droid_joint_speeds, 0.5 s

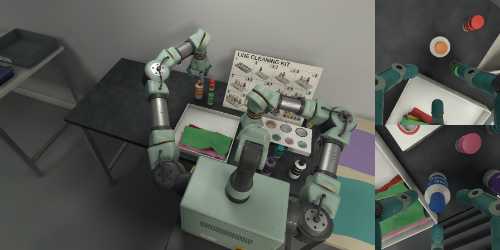R joints 101 13 -81 110 -117 120 29, 387 8 125, 0 0 -100, -87 -49 0, 59, tips 0 -38 147, 33 19 147, -33 19 147. L joints 120 32 -120 62 -98 98 -37, 643 309 175, 18 3 -98, 85 -52 14, 60, tips 0 38 147, 33 -19 147, -33 -19 147. Torso joints 242. Base. Camera -291 33 946, 61 22 -76, 35 -94 0

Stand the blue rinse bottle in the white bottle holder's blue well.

[-0.12, 0.01, -0.07, 0.06, -0.09, -0.08, 0.08, 0.58, 0.000, 0.000, 0.000, 0.000, 0.000, 0.000, 0.000, 0.000, 0.000, -0.17, -0.20, -0.02, -0.54, 0.06, 0.08, -0.35, 0.58, 0.000, 0.000, 0.000, 0.000, 0.000, 0.000, 0.000, 0.000, 0.000, 0.000, 0.000, 0.000, 0.000]
